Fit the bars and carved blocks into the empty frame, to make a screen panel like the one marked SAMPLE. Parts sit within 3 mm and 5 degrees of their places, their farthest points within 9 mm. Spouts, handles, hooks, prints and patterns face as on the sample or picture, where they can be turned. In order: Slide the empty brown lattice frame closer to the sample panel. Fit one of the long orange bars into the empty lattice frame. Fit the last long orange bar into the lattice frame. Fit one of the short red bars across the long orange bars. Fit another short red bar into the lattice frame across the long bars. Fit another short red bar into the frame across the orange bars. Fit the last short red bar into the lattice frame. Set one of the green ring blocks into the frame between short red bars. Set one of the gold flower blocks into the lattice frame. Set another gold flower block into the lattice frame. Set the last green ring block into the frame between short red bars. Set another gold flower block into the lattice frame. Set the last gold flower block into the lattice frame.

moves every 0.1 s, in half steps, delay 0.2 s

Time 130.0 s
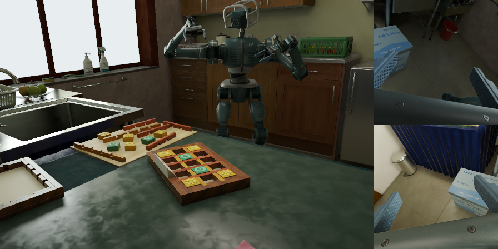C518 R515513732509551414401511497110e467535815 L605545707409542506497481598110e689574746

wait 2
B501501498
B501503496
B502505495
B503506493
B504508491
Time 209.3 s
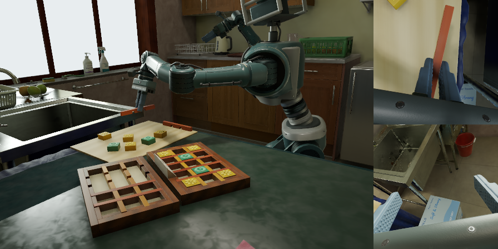C518 R523513674414551509517511598110e614535703 L445578544473594478438500578011e495539490

L508502392501506497500
L508500392499506498500
L506500393500508500500
L506500393500508500500
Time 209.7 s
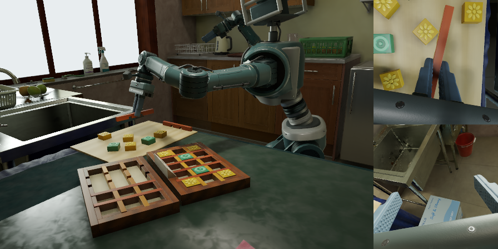C518 R523513674414551509517511598110e614535703 L446578523473594480441500581011e502539475

L505500391499506498500
L507500390499506498500
L507500390500506500500
L508500392500506500500
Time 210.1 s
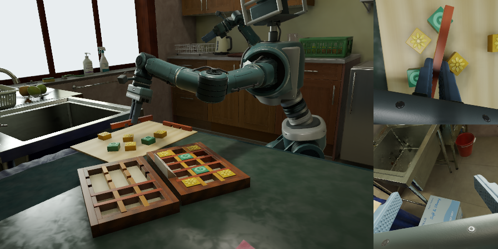C518 R523513674414551509517511598110e614535703 L447578499472594482446500584011e515540460

L506500393499506498500
L506500393499506498500
L506500393500506500500
L508500392500506500500
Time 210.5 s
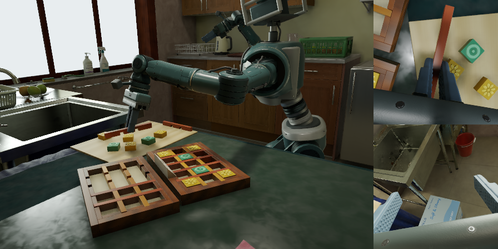C518 R523513674414551509517511598110e614535703 L449578473472595483450501587011e531539449

L508500392500506500500
L508500392500506500500
L506500393499506498500
L506500393499506498500
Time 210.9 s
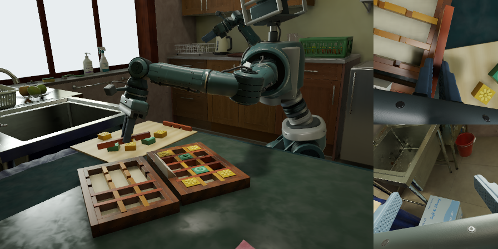C518 R523513674414551509517511598110e614535703 L450578452472595485454500589011e537539446

L507506399500506500500
L506522415500506500500
L503536437
L502542463
